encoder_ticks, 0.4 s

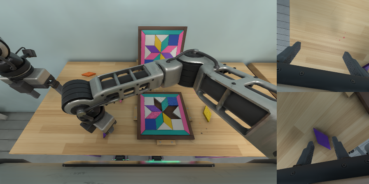R joints 73 -11 -94 102 -106 93 -34, 227 128 892, 0 0 -100, -54 -84 0, 47. L joints 81 85 -84 125 -92 88 39, 330 348 952, 0 0 -100, -1 -100 0, 110. Torso joints 423. Base. Head 0 55. Camera 112 0 1285, 57 0 -82, 0 -100 0
2884,1918,977,3208,843,3102,1663,47,2974,3012,1088,3466,997,3050,2496,110,423,0,0,2048,2049,2674

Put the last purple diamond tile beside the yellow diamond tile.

2873,1919,959,3200,829,3086,1658,47,2974,3012,1088,3466,997,3050,2496,110,423,0,0,2048,2048,2673
